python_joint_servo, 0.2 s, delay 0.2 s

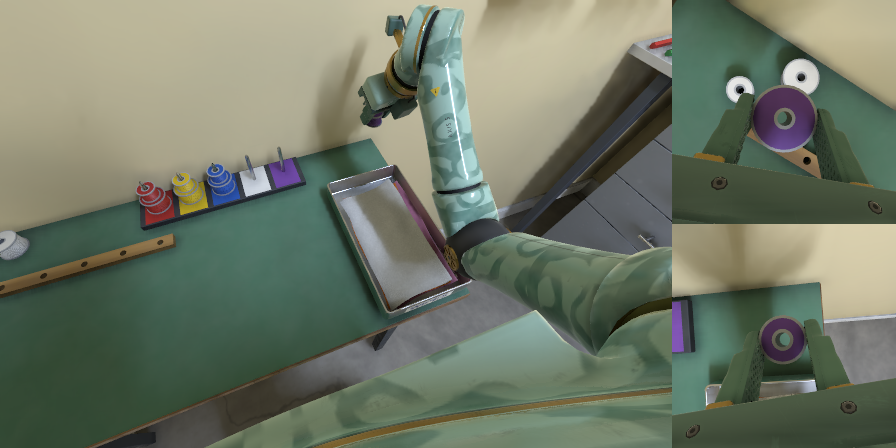R joints 41 9 0 103 144 134 127, 591 -271 142, 50 6 -87, 13 -99 0, 34. L joints 41 59 -23 97 77 -97 67, 562 478 136, 47 17 -87, 34 -94 0, 49. Torso joints 302. Base. Head -20 57. Camera 146 -24 523, 51 -19 -84, -35 -94 0
right.servo_j([0.722, 0.158, -0.003, 1.799, 2.506, 2.335, 2.218])
right.gripper.move(0.034)
left.servo_j([0.721, 1.034, -0.402, 1.688, 1.339, -1.699, 1.164])
left.gripper.move(0.049)
torso.move(0.302)
base.move(0.000, 0.000, 0.000)
head.move(-0.353, 1.001)

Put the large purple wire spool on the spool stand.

right.gripper.move(0.000)
left.servo_j([0.789, 0.950, -0.477, 1.786, 1.348, -1.800, 1.245])
left.gripper.move(0.039)
head.move(-0.354, 1.001)
